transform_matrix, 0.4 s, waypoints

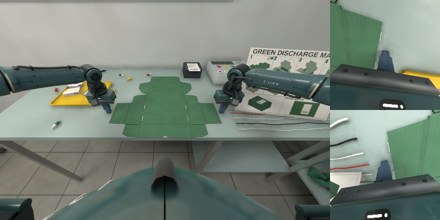R 517 -294 12, 1 -4 -100, 0 100 -4, 0. L 518 291 12, 1 3 -100, 0 100 3, 0. Base. Head 0 46. Camera 108 0 440, 70 0 -72, 0 -100 0
right matrix: -1.000 0.004 0.005 0.517 0.004 0.999 -0.043 -0.294 -0.005 -0.043 -0.999 0.012; gripper: 0.000
left matrix: -1.000 -0.001 0.014 0.518 -0.001 1.000 0.026 0.291 -0.014 0.026 -1.000 0.012; gripper: 0.000
base: 0.000 0.000 0.000
head: -0.001 0.801

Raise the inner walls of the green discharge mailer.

right matrix: -1.000 0.004 0.004 0.516 0.004 0.999 -0.043 -0.283 -0.004 -0.043 -0.999 0.011
left matrix: -1.000 -0.001 0.006 0.517 -0.001 1.000 0.027 0.279 -0.006 0.027 -1.000 0.011
